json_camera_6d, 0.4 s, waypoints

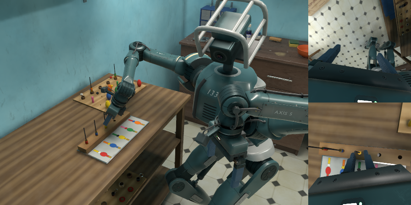R -219 86 1286, -47 69 55, 22 -51 83, 26. L 183 173 739, 1 85 53, -33 -50 80, 110. Base. Camera 822, -2 -85 -53
{"right": {"position": [-0.219, 0.086, 1.286], "rotation": [-0.853, -0.513, -0.093, 0.219, -0.514, 0.830], "gripper": 0.026}, "left": {"position": [0.183, 0.173, 0.739], "rotation": [-0.944, 0.186, -0.272, -0.329, -0.496, 0.804], "gripper": 0.110}, "base": [0.000, 0.000, 0.000]}

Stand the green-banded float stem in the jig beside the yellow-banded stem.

{"right": {"position": [-0.197, 0.040, 1.279], "rotation": [-0.850, -0.517, -0.099, 0.219, -0.518, 0.827], "gripper": 0.026}, "left": {"position": [0.183, 0.173, 0.739], "rotation": [-0.944, 0.186, -0.272, -0.329, -0.496, 0.804], "gripper": 0.110}, "base": [0.000, 0.000, 0.000]}
